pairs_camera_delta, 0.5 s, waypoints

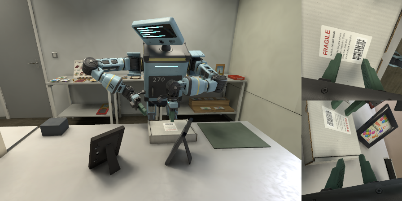R -39 76 1034, 58 66 -48, 3 -61 -79, 30. L 131 113 1014, 0 95 31, -6 -31 95, 41. Base. Camera 536, 0 -95 -32

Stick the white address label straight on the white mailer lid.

R: position x=+0 y=+0 z=+0 | L: position x=+83 y=-74 z=-36 rotation rx=+0.1 ry=+0.1 rz=-0.4 grip=+18 | base forward=+0 left=+0 turn_left=+0.0
